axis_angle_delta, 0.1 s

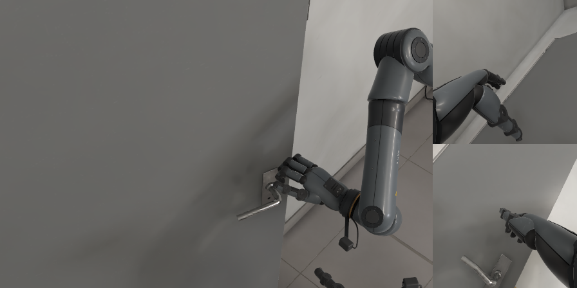R 553 -39 1128, 63 -39 -67, 48 -48 74, 0, tips 66 95 79, 27 81 105, 6 84 111, -16 79 106. L 552 231 1183, 74 -68 -2, -65 -70 -29, 96, tips 17 13 122, 29 -106 124, 6 -107 125, -18 -107 121. Camera 704 762 2256, 0 -64 -77, -100 3 -3

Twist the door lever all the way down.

right position: 2.1 0.1 -2.6; rotation: -0.93 0.30 -0.22 8.7; thumb: 0.0 0.0 0.0; index: 0.0 0.0 0.0; middle: 0.0 0.0 0.0; ring: 0.0 0.0 0.1
left position: 0.0 0.0 0.0; rotation: 0.20 -0.16 -0.97 0.1
